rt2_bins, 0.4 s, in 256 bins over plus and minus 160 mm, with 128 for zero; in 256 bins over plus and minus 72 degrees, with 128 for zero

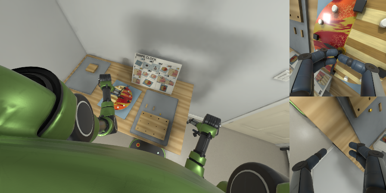R 385 -252 953, 24 35 -91, 52 74 42, 56, tips 0 -37 145, 12 36 147, -12 36 147. L 444 406 929, 5 -46 -89, -9 88 -46, 1, tips 0 9 129, 12 -8 131, -12 -10 132. Base. Camera 92 22 1803, 43 16 -89, 34 -94 0

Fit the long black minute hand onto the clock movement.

0 128 128 128 128 128 128 142 128 128 128 128 128 128 128 128 128 128 128 122 128 128 128 255 128 128 128 128 128 128 128 128 128 128 128 128
